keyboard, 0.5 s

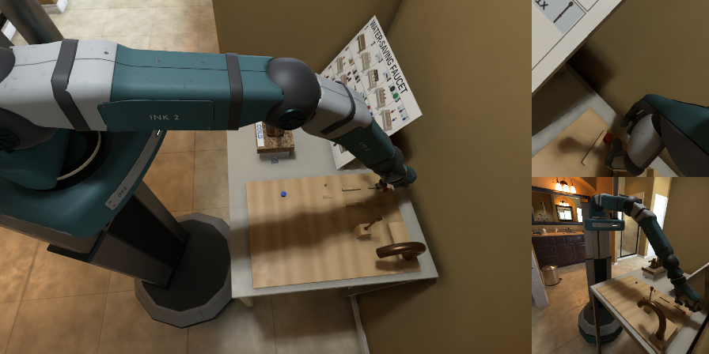R 399 730 357, -1 100 0, 99 1 16, 14, tips 17 27 106, 17 67 108, 6 44 75. Base. Camera 772, 2 88 47, 100 -2 0

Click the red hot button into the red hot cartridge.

> d1 f12 x1
